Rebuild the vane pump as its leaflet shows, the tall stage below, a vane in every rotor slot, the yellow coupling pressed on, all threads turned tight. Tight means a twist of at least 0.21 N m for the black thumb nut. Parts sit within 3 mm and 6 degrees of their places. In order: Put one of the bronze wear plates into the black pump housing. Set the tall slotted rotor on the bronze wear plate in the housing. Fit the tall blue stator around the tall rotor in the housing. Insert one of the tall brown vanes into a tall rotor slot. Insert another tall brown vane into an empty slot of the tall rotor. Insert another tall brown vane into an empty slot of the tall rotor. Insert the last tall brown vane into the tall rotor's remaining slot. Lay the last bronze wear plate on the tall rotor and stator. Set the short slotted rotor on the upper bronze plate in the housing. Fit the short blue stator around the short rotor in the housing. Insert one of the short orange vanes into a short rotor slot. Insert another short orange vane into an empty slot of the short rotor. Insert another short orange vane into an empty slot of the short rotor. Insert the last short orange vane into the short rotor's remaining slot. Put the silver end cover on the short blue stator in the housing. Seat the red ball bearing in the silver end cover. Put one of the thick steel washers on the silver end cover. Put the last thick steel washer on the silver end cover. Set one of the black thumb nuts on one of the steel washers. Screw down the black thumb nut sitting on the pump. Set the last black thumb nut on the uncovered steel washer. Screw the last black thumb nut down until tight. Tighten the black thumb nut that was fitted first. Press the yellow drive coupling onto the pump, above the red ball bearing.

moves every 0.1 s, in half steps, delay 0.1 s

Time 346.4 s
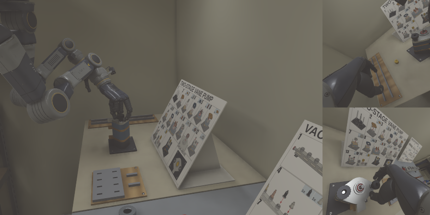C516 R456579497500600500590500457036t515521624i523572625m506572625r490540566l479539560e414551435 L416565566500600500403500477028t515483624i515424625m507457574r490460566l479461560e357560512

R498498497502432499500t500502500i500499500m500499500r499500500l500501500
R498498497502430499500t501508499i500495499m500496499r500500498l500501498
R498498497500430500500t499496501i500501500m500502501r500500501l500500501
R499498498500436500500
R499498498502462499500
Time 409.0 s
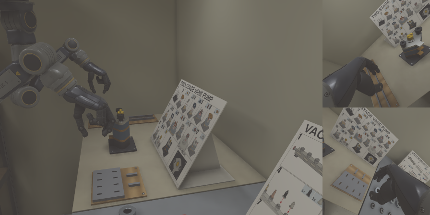C516 R451565419500600500597500523036t515521624i523572625m506573625r490540566l479539560e363557419 L421565558500600500401500487031t515477624i524430626m506430625r490459566l479461560e357560512

L485500519501492502500
hold
hold
L500498497
hold
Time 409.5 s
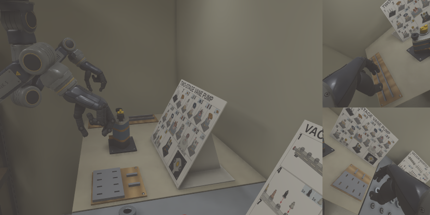C516 R451565419500600500597500523036t515521624i523572625m506573625r490540566l479539560e363557419 L416565566499600500403499478031t515477624i524430626m506430625r490459566l479461560e357560513

R499500516
R500502556500496500500
R501504587500494500500
R501506597500494500500
R502504599500492500500
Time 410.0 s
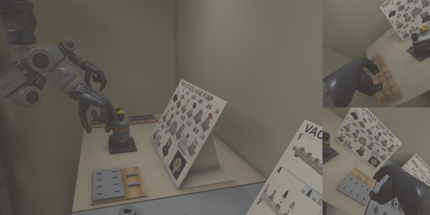C516 R451566431500600500597500525036t515521624i523572625m506573625r490540566l479539560e363557416 L417565566499600500403499478031t515477624i524430626m506430625r490459566l479461560e357560513

R502504599500492500500
R504504598502494499500
R504504598502494499500
R501504597500492500500
R501504597500492500500
